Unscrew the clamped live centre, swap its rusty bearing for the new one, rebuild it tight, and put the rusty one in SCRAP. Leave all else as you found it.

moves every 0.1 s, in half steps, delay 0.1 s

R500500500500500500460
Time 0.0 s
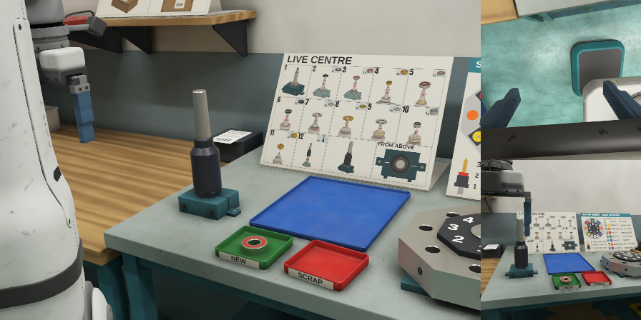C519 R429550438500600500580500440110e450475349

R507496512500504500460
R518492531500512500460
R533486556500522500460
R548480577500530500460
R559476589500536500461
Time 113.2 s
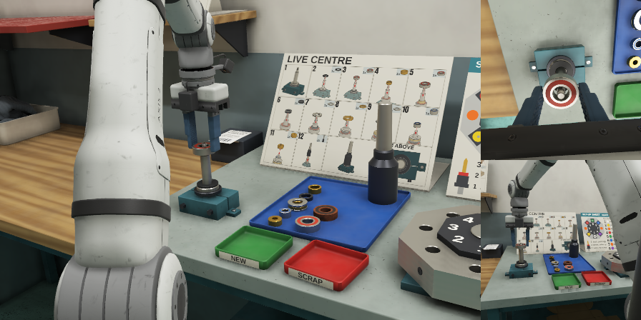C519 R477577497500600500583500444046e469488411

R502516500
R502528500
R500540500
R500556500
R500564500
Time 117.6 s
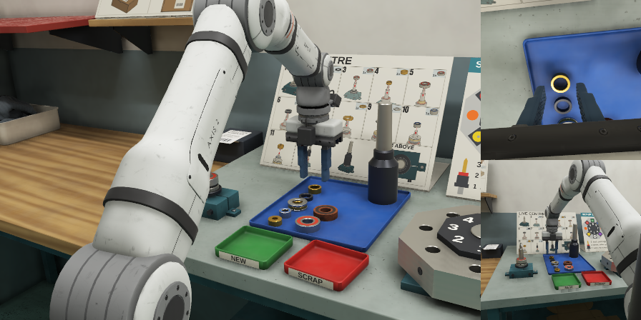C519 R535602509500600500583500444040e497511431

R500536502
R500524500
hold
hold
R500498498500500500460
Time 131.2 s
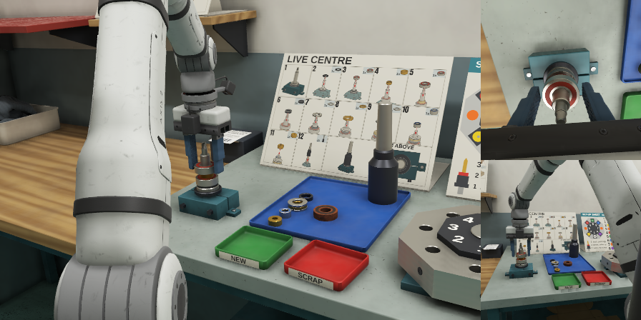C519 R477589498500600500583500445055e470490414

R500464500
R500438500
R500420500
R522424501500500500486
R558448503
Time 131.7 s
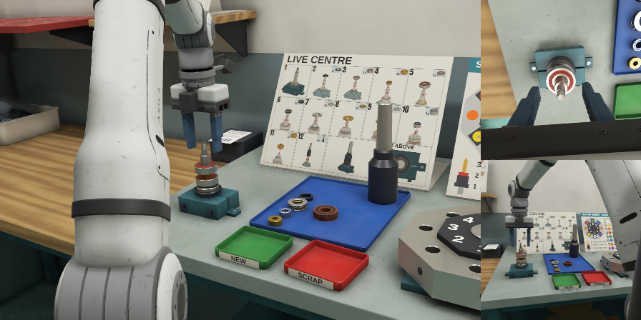C519 R479574498500600500583500445055e470488410

R591484507
R605518508
R603546506
R594564505
R588576505
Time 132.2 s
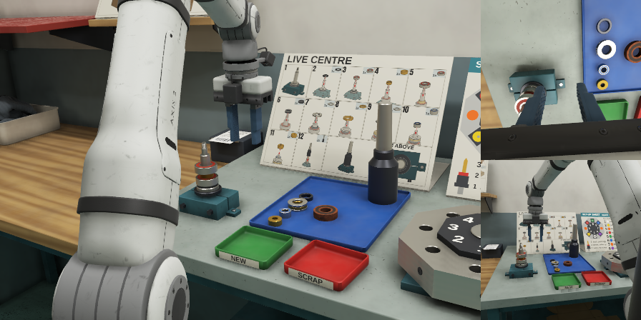C519 R501577499500600500583500445041e477490413

R586578503
R586578503
R582574503
R570564504
R554548503
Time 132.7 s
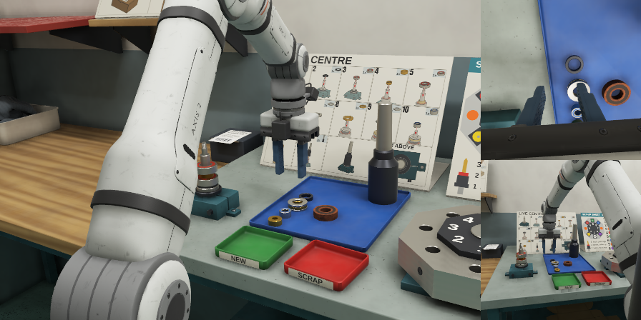C519 R525598500500600500583500444041e491501423

R532528502
R514512501
hold
hold
hold
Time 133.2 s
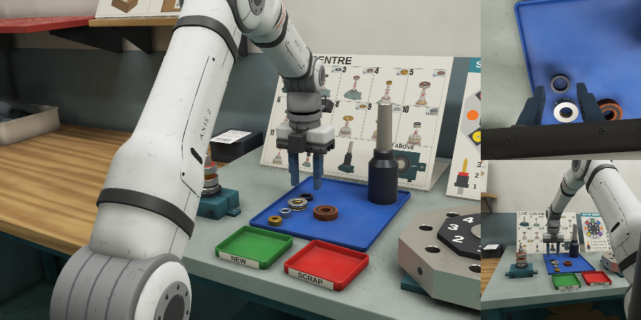C519 R529602501500600500583500445041e494503425

hold
R498514500
R498530500
R498536500
R500528500
R500514498
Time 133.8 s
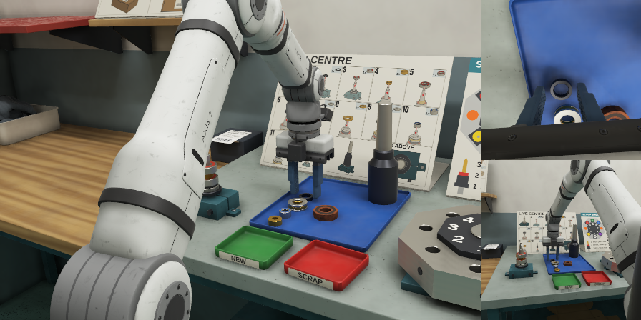C519 R529608501500600500583500445041e494505426

hold
hold
R500500500500500500460
hold
hold
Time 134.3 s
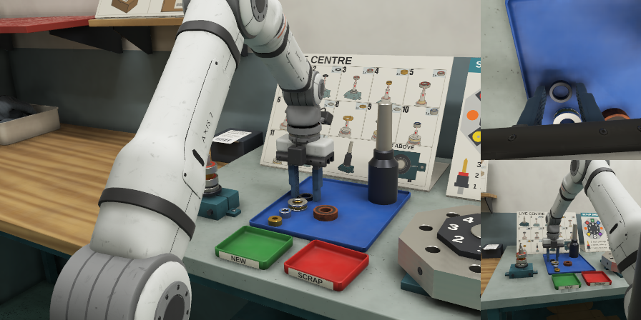C519 R529609501500600500583500445030e495506427

hold
hold
hold
R498476500
R492452500
R472428498
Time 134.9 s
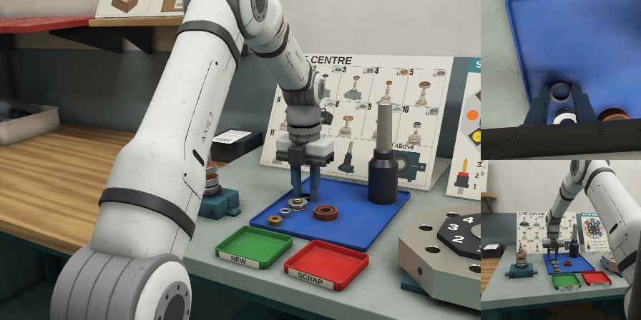C519 R529608501500600500583500445029e495505427

R450420497
R432416496
R424418494
R420420495
R420422495
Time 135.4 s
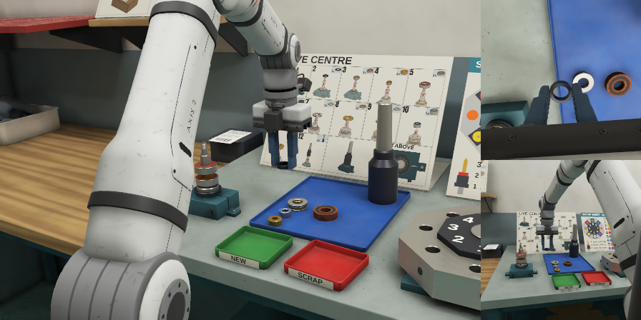C519 R513586500501600500583500444029e483494417

R418424497
R416426495
R406440495
R399458494
R408486495
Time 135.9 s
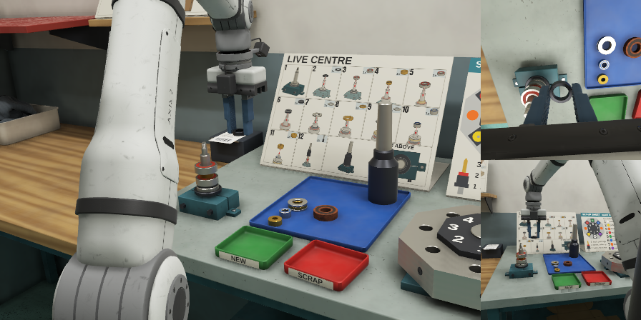C519 R493569499501600500583500444029e475489410

R426508494
R456532496
R482546499
R496550498
R500542500
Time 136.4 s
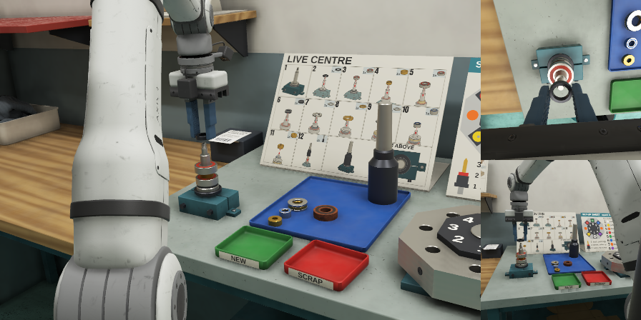C519 R477573498500600500583500444029e469487409

R500524500
R500510500
hold
hold
R500506500
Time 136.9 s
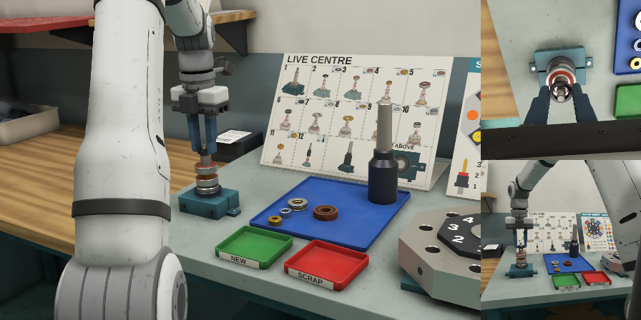C519 R477579498500600500583500445029e469488411

R502512498
R502522498
R500526500
R500526500
R500520498
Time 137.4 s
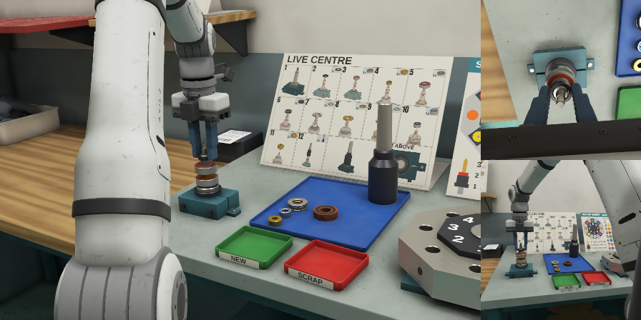C519 R478583498500600500583500445029e469489412

R500510498
hold
hold
R500502500500500500510
R500502500500500500509
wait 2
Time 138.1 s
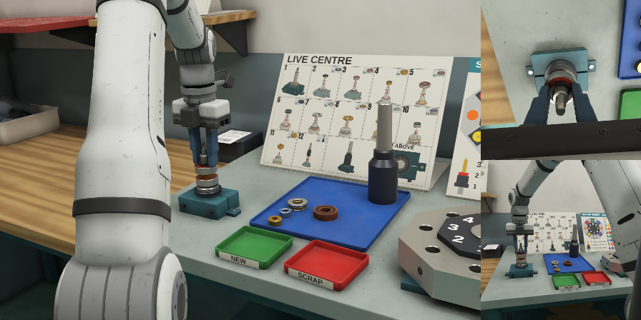C519 R477585497500600500583500445033e470490413

hold
hold
R500488500
R500468500
R500446500
R502428500
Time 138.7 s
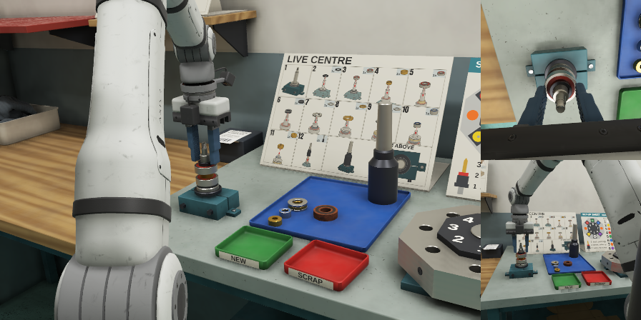C519 R478583498500600500583500445038e469489412

R524434497500500500513
R562460491
R589494485
R595522485
R589546485
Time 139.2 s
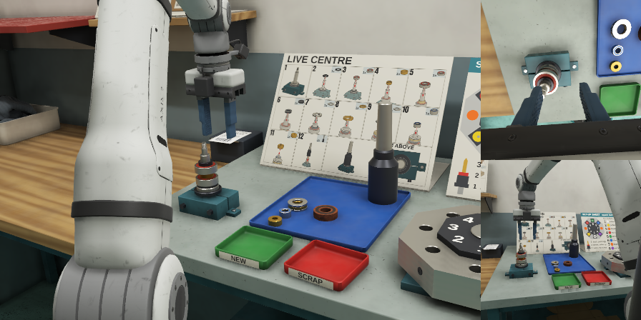C519 R488571496500600500583500445051e473487408

R583564485
R577572488
R573574488
R571572488
R567572486
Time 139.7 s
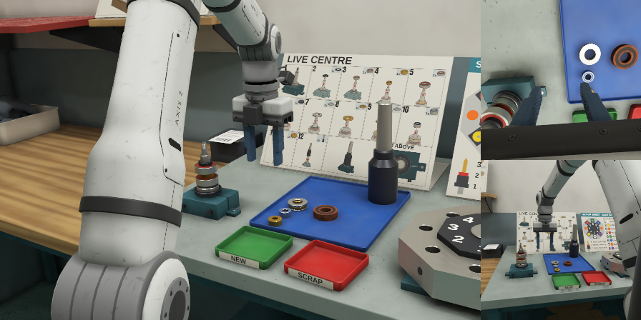C519 R509587492500600500583500445051e482491412

R557560489
R544544494
R526526497
R510510497
R502502498
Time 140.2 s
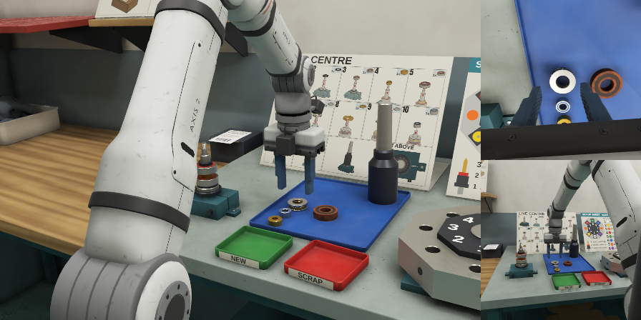C519 R523601490500600500583500445051e490496417

hold
hold
R500518502
R502538502
R502546502
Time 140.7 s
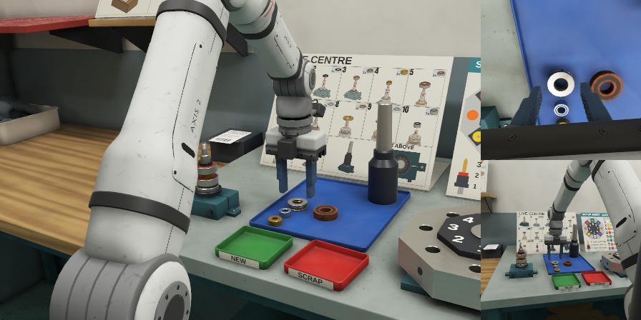C519 R523605490500600500583500445051e491497419

R500536500
R500520498
hold
hold
R500500500500500500460
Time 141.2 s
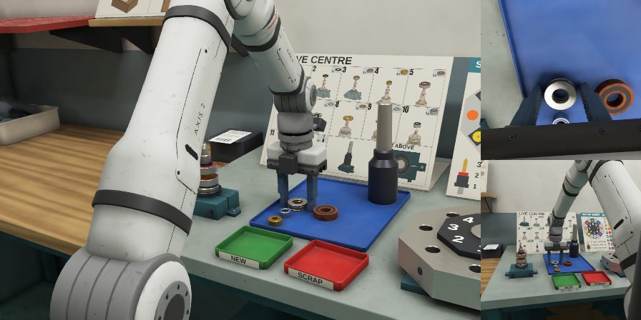C519 R523610490500600500583500445051e492499421

R498500500500500500460
R498500500500500500460
R500500500500500500460
R500500500500500500460
hold
hold
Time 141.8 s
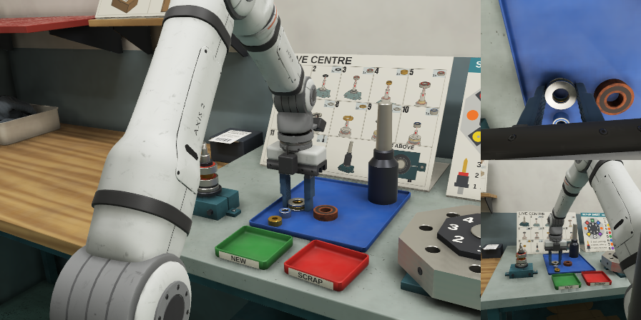C519 R523610490500600500583500445039e492499421

hold
R498478500
R494456500
R478430503
R458418506
R443414511
R433416512
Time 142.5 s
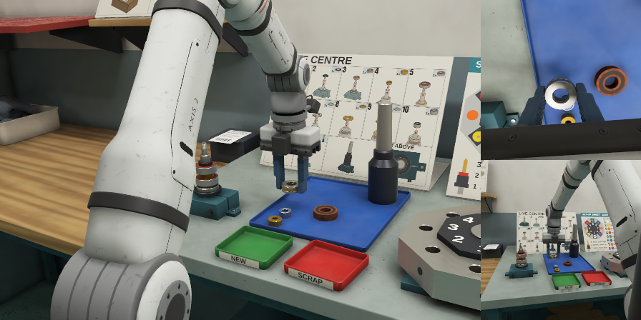C519 R519597491500600500583500444039e487494416

R429418512
R429416512
R427418512
R423426512
R413442513
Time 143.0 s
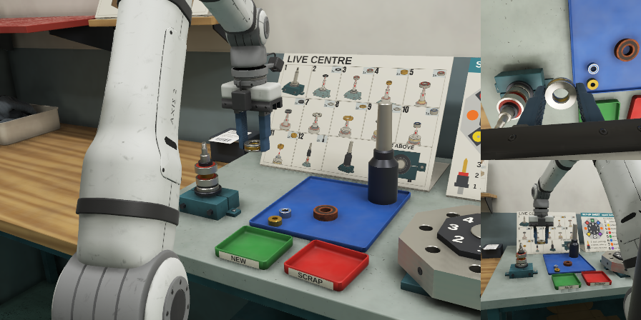C519 R499574494500600500583500444039e476487408

R407462515
R415488515
R431512512
R460534504
R484546501
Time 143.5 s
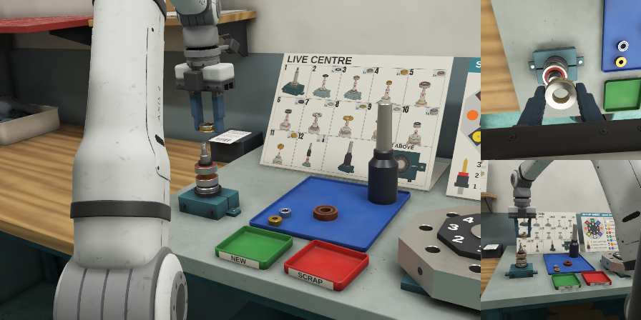C519 R479568497500600500583500445039e470487408

R498548500
R500540500
R500522498
R502508498
hold
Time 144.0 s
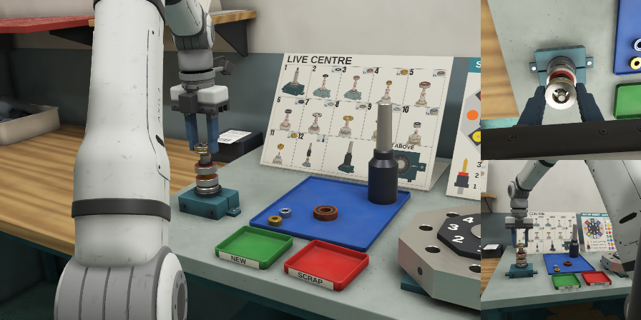C519 R477579498500600500583500445039e469488411

hold
R500504500
R500508500
R500514500
R500516500
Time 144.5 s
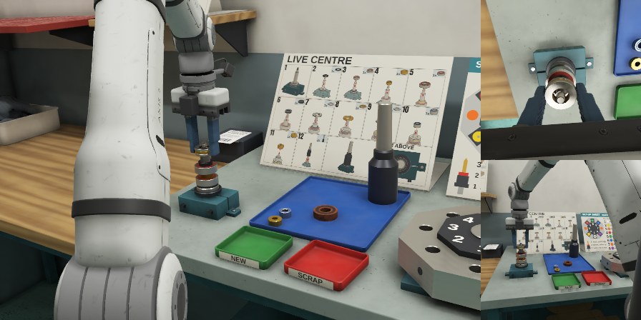C519 R478580498500600500583500445039e469489411

R498516500
R498514500
R500508498
hold
R500500500
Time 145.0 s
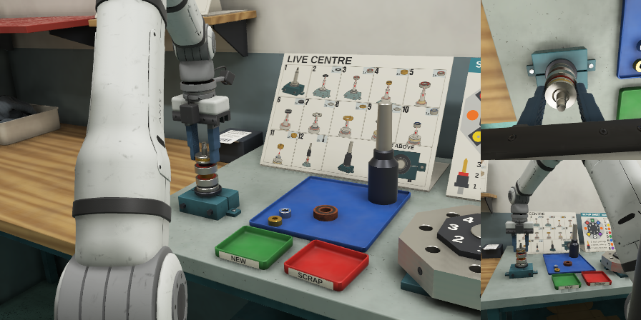C519 R477584498500600500583500445039e469489412

hold
R500500500500500500510
R500500500500500500509
hold
hold
R500496500
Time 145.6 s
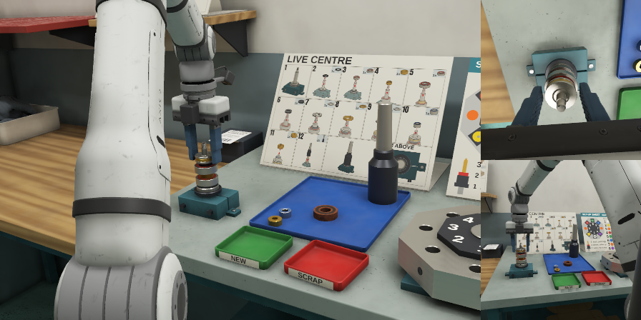C519 R477584498500600500583500444048e469489413

R500478500
R502454498500500500487
R512434495
R529434488
R559464475
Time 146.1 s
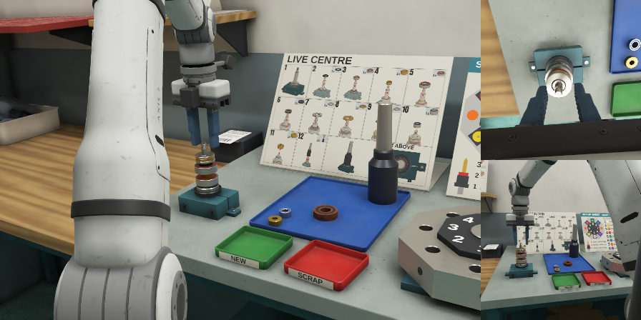C519 R480572497500600500583500445035e470487408

R586500463
R592538461
R584562465
R574578468
R570584470
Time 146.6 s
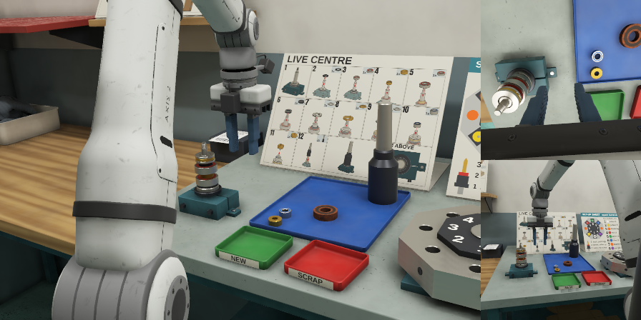C519 R499580488500600500583500445035e476486405

R566584470
R561580473
R547562477
R533544484
R518522493
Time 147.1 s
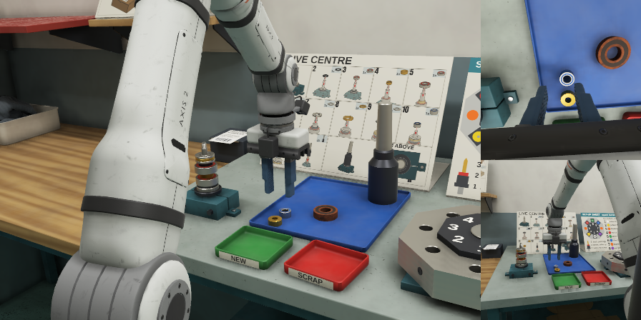C519 R514599482500600500583500445035e484490410

hold
hold
R498498500
hold
hold
R500518500
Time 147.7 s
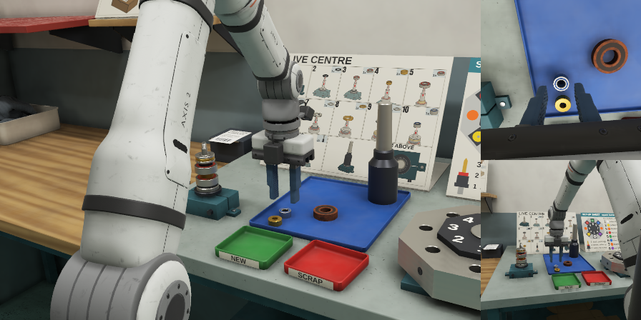C519 R516601481500600500583500444035e486491411

R500536500
R500542500
R500532498
R500518498
hold
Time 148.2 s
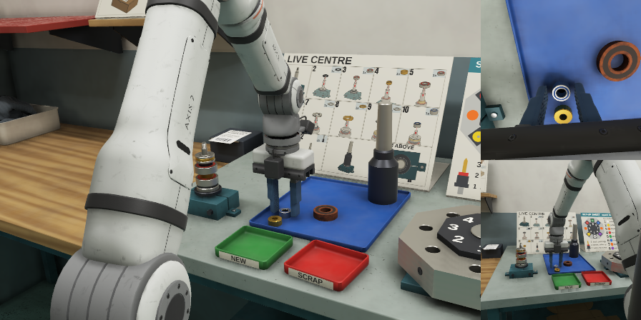C519 R516609481500600500583500444035e487493414

hold
R500498500500500500465
hold
R500500500
hold
hold
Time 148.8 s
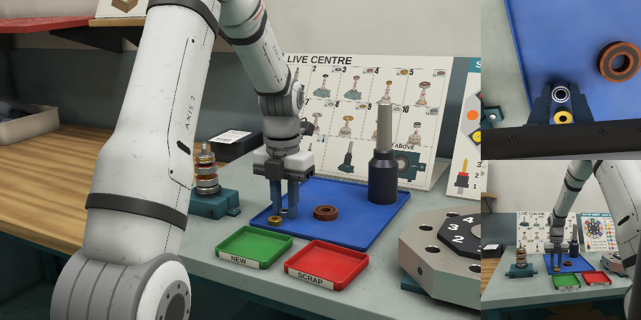C519 R516609482500600500583500444023e487493414

hold
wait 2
R498478500
R494452502
R478424509
R461412516
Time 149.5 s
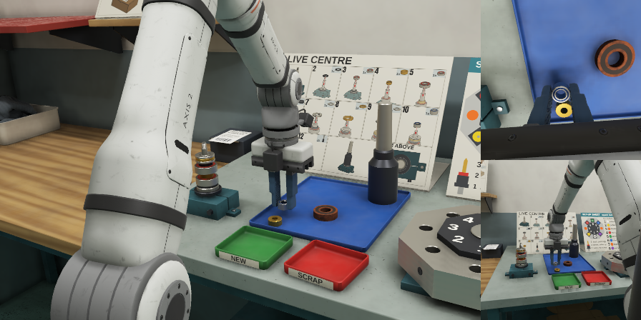C519 R514600482500600500583500445023e485490411

R445406525
R437408526
R435408528
R434410530
R426420532
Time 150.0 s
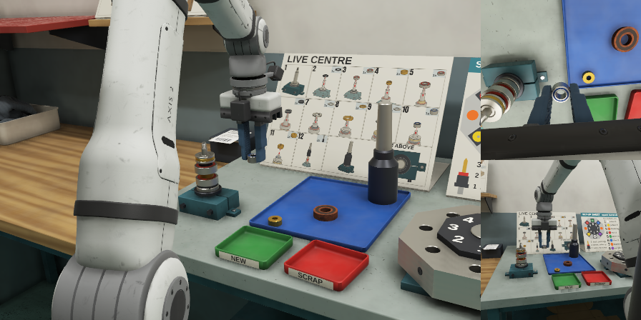C519 R500579488500600500583500444023e478486405

R418436535
R412464537
R418490537
R443516525
R471528512
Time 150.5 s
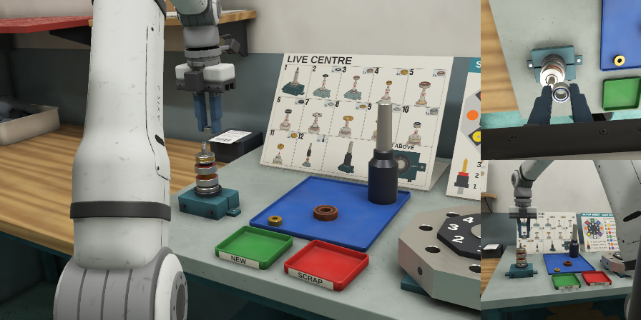C519 R479569497501600500583499445023e469487408

R492524502
hold
R500500500
hold
hold
R500506500
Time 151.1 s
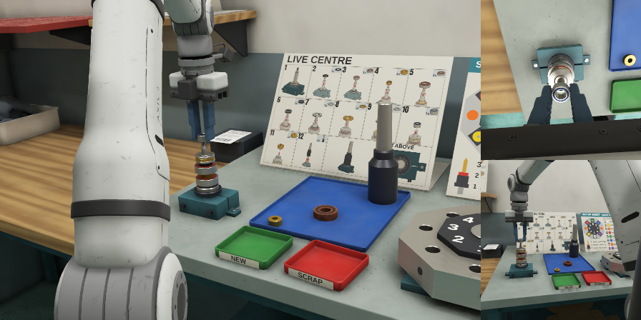C519 R477572498500600500583500444023e469487409

R500514498
R500524498
R500528498
R500528500
R500524500
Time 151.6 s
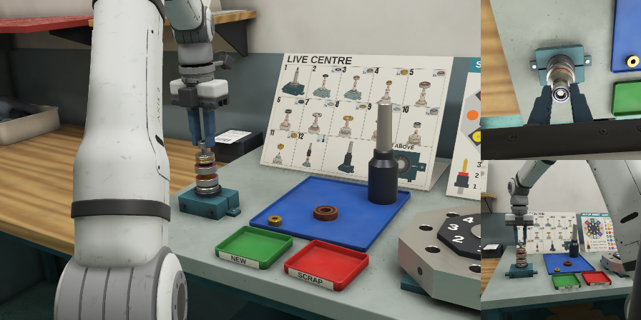C519 R477577498500600500583500444023e469488411

hold
R500504498
hold
hold
R500502500500500500510
hold
